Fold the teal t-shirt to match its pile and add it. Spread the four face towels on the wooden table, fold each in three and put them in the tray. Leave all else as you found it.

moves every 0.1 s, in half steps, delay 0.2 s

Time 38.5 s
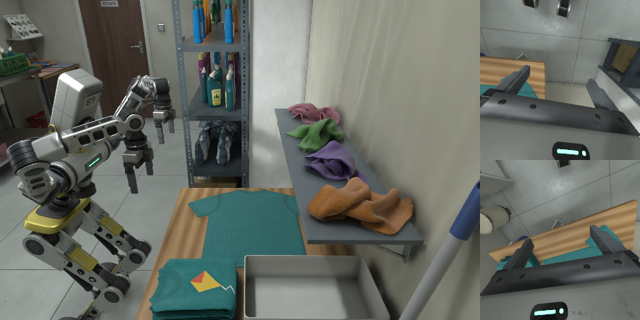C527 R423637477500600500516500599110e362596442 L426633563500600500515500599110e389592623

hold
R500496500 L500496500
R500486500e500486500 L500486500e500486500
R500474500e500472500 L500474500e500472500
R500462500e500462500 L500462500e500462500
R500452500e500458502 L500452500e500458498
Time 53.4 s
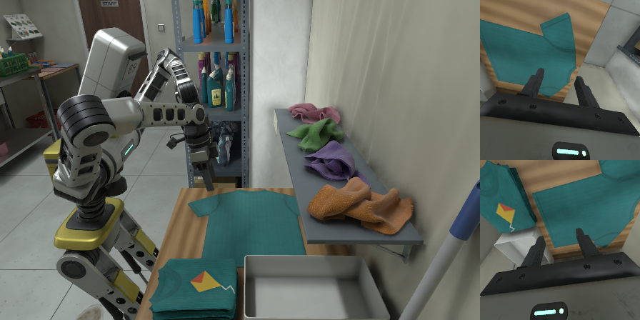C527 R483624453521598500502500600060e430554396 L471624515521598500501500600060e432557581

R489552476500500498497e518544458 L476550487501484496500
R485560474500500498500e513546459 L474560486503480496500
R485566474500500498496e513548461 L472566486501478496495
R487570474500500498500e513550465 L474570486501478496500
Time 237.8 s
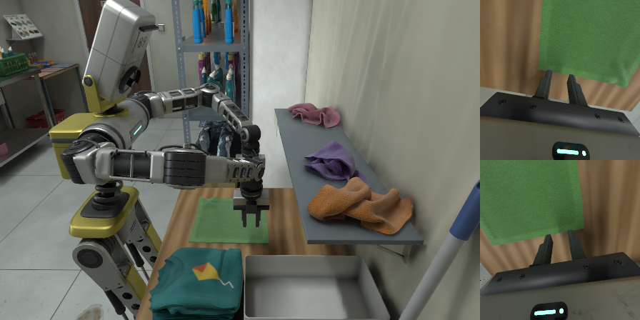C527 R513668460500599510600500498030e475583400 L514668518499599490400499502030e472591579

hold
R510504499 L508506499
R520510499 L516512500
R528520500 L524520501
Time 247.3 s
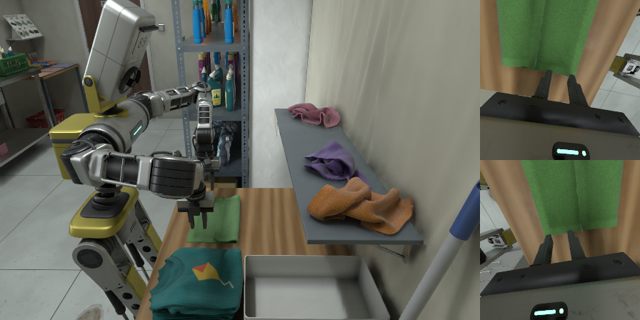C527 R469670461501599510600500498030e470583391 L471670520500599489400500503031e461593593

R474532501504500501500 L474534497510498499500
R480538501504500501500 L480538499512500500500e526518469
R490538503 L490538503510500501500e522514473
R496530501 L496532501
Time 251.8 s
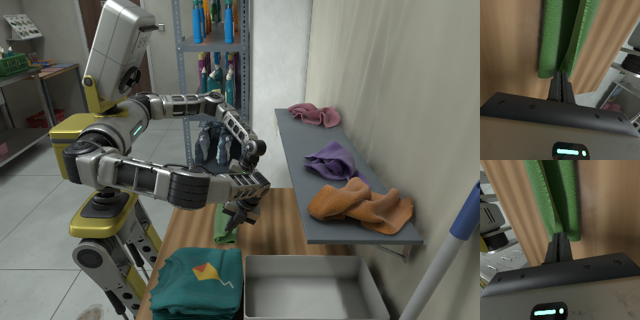C527 R493674461456589515589545498003e476596401 L495675519455590500411455502002e476598571

R506522499499500508500 L506522501501500506500
R502514500 L502514500
hold
hold
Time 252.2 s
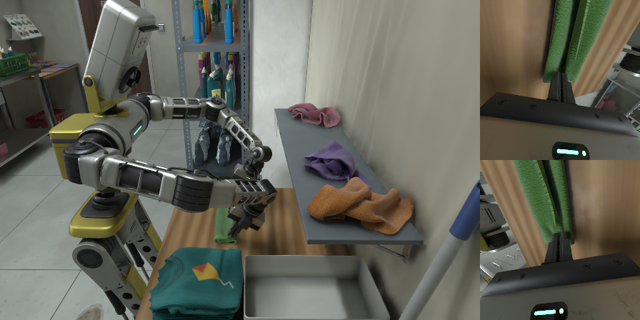C527 R495678461451586515587550498003e477601405 L497679518451587501413451502002e478602566

R500502500500500500513 L500502502500500502514
R502504498 L502504502500500500500
R504504499500500498500 L506504501501500496500
R508500501501500494500 L510500499501500492500
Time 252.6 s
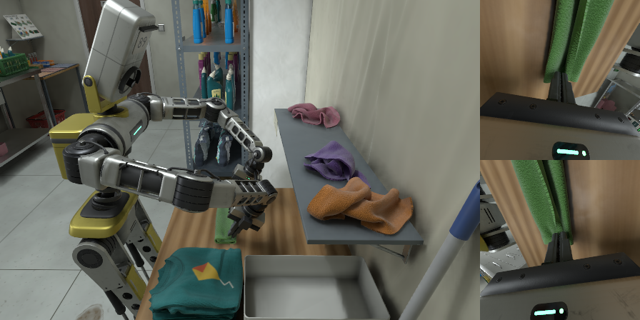C527 R495679461451586515587550498015e477601406 L497679519450587501413450502015e478603566

R516498500500500488500 L516498498500500488500
R524498499500500486500 L520498499500500484500
R524498499500500484500 L524498499498500482500
R524498499500500484500 L524498501498500482500
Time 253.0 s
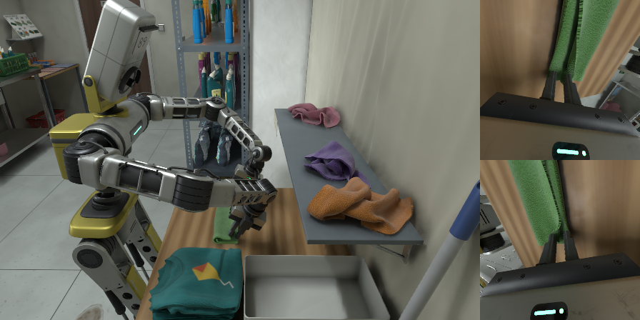C527 R498679461456589515590544498016e477601405 L500679519456590501410456502016e478602566

R518498500500500488500 L520498501500500484500
R514498500499500490503 L514500500502500488500
R508492499497504490500 L506498499501500492500
R504482499496508487505e497468490 L502496500499500494500e499496506
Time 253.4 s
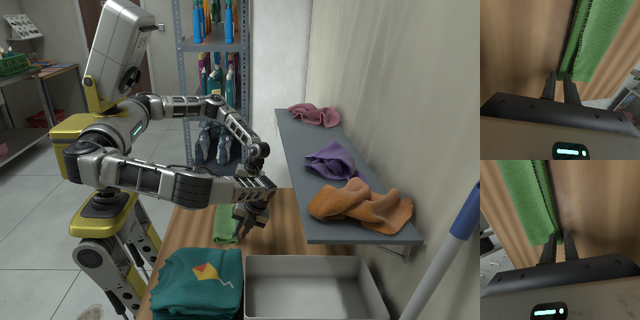C527 R503679461465593515594535498016e477599404 L504679519468595501405468502016e478600568

R502472498492512481500 L502492500499500494500e499488506
R502468500491516477503 L502490500499500492503
R502470498489520476500 L502488500499500490503
R502474498491524479500 L502486500500500488500
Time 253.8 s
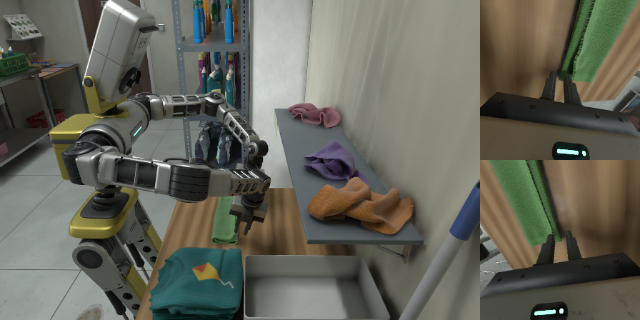C527 R504674461478597512597523490025e476592402 L505678519473596500404473502017e477598569

R500482498494524487500 L502488500499500490500
R498490498495522495500 L502490500501500492500
R496494499496520499500 L500492500501500494500
R496494501498518500503 L500492502501500494500
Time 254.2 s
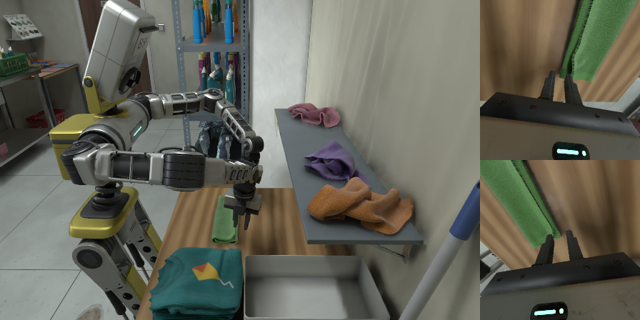C527 R504670460492599509596510474025e475584400 L505675519480598500402480502019e476595572

R496494499498520500500 L500492502499500494500
R496494499498520500500 L502490500499500494500
R494496499498520500500 L502490500501500494500
R494496499498520500500 L502490500501500494500
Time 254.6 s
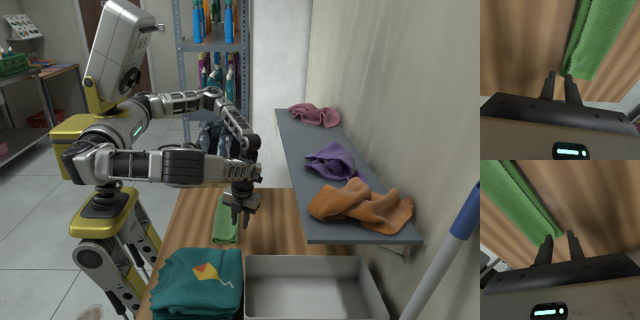C527 R503668460494600508590509458028e474582400 L505673519485599500401485502019e475594574

R496494499498518500500 L500492500499500496500
R494494501498518500500 L500490500499498496503
R494496501498520500503 L500490502499498496500
R494496499498520500500 L498490502499500496500
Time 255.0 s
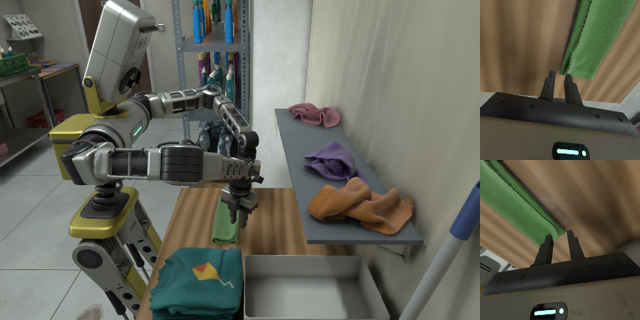C527 R502667460495600507584508447028e474580399 L506672519489599500401489502019e474592575

R494496499498520500500 L498490500499500496500
R492496499496520499500 L496488499499498496500
R492496499496520499500 L494488501498496498500
R492496501498520500500 L494488503498496498503
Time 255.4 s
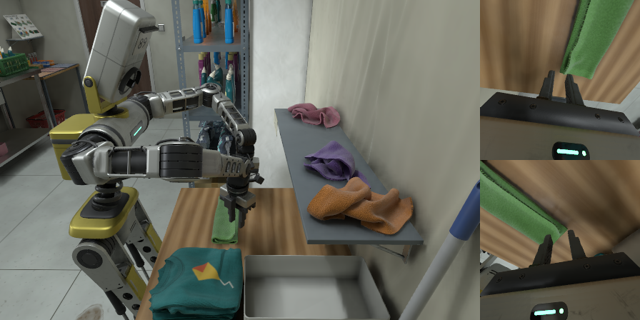C527 R500666460497600506574507433031e473578399 L505669519493600499400493501022e473591577

R492496501498518500500 L494488501498498498500
R492498499498518500500 L492486501498498498500
R492498499498520500500e499486504 L490486503496498497500
R490498499498520500503 L490486503496498497500
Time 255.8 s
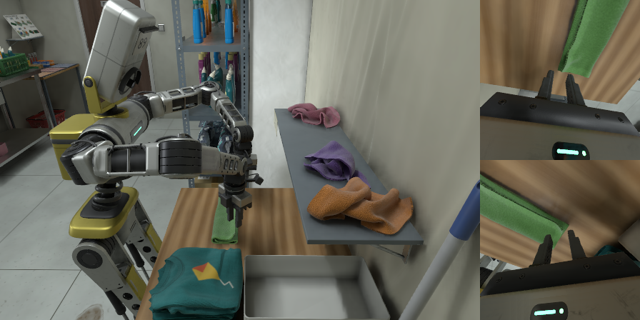C527 R499665460498600504564505423031e473577400 L504666519495600497400495499025e472589580

R490498501498520500500 L490486503498498498500
R490498501498520500500 L488486502498496498503
R490498501498520500500 L488486502
R490498501498520498500 L486486502496498497500
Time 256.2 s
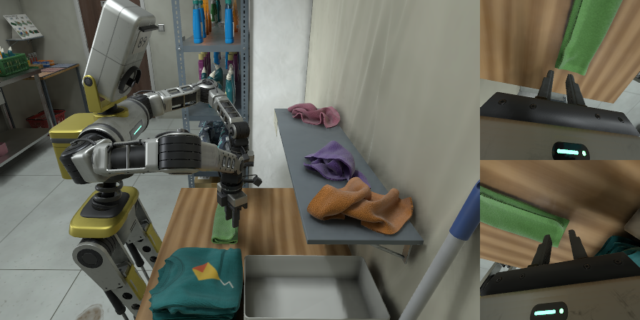C527 R497665460498600503553504415034e473574400 L502664520496600495400496498025e470587582

R488498498496524497500 L481482504496498497500
R484498498496528499500 L481476506496496497500
R484498500496526499503 L481478504496496497500
R488500500498520500500 L486484502498498498503
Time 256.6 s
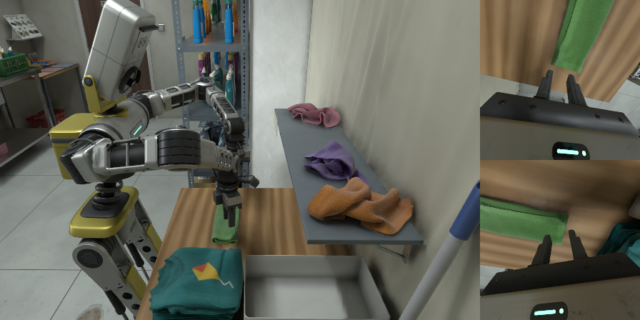C527 R494665460500600501535501406034e473572401 L498660521499600493400498495028e467586586

R494500499 L492492501
hold
R500500500 L500500500500498500500
hold
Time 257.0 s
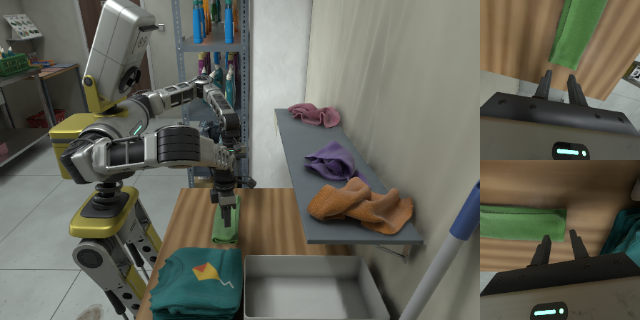C527 R492664460500600500524500403037e473571402 L495657521500600492400500494031e464585589

hold
hold
R498506500502506500500
R498514502506510501500
R496524501510516501500e500524484
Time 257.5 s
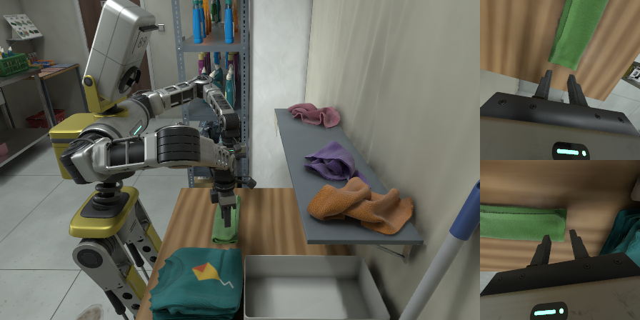C527 R492664460500600500524500403037e473571402 L495657521501600491400500493031e464585589

R494532501512520502503e499540474
R496536503514524502500
R497540504514524502500
R500542502512518502500
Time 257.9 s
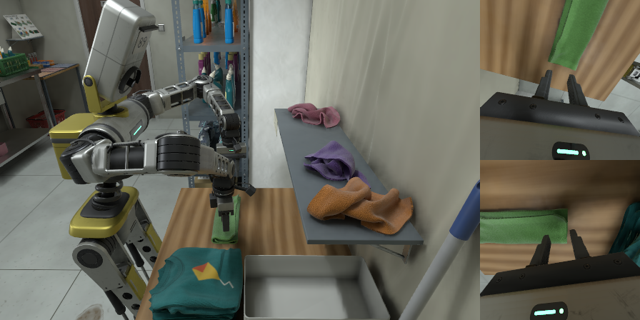C527 R491669460500600506513506401040e473576398 L495657521501600491400500493031e464585589

R500542502508512501500e500540486
R500536502e500540488
R500528500502502498500e499530492
R500520500
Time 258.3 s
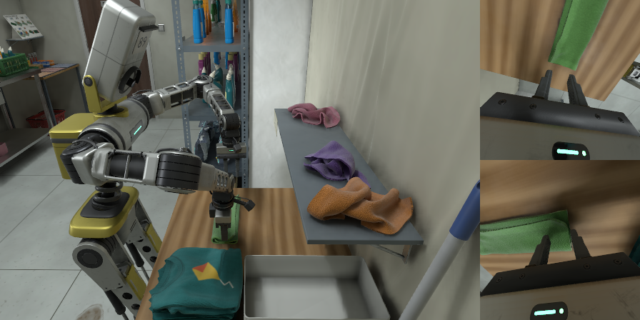C527 R491678461500599515499515401040e473584395 L495657521501600491400500493031e464585589

R500514500500500500500
hold
hold
hold
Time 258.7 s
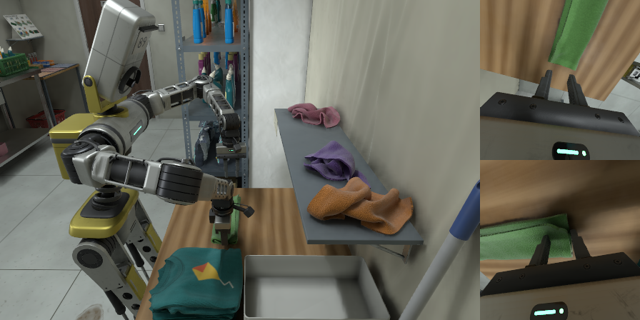C527 R491683461501599516498516401040e473589395 L495656521501600491400500493031e464585589

R500506500500500500494
R500506502500500500490
R499506504
R499504506500500500493
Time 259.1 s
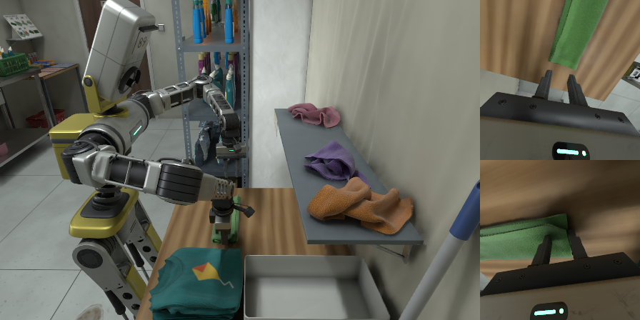C527 R491683461501599516498516401034e473589395 L495657521501600491400500493031e464585589

R499504506
R499504506500500502496
R499504506
R499504506498500500493
